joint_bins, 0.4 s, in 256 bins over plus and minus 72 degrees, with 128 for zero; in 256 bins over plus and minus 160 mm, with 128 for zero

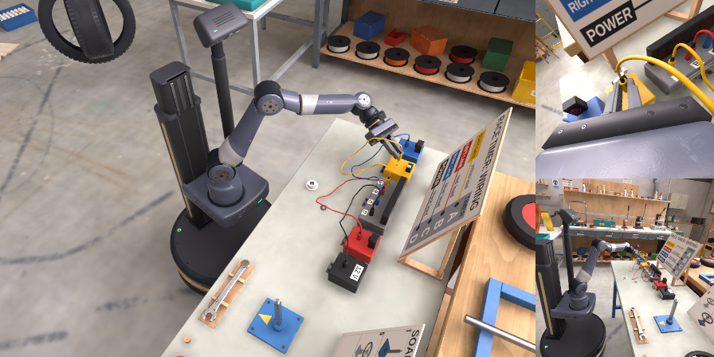R joints -50 38 57 -62 60 81, 598 383 96, 88 -13 -46, -16 -99 -1, 12. Torso joints 224. Base. Camera 969 -606 1059, -49 46 -74, 72 70 -4

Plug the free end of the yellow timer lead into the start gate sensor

128 128 128 128 128 129 0 128 128 128 128
